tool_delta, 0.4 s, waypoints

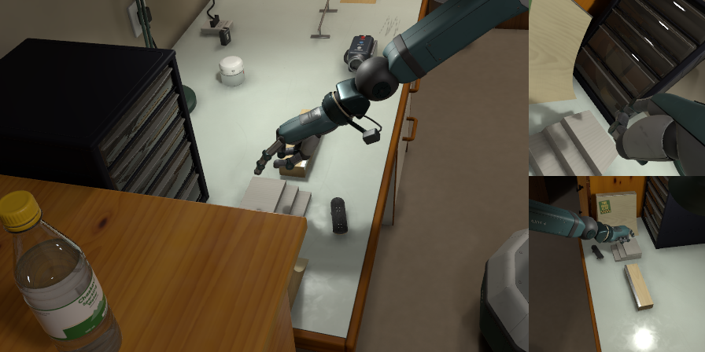R -30 714 827, -28 96 -2, -96 -28 -5, 0, tips 33 78 95, 29 109 121, 6 40 64. Camera 795, -7 66 75, 99 11 0

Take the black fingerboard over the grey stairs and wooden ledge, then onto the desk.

R514465463497501498500t500500500i500501501m500500500
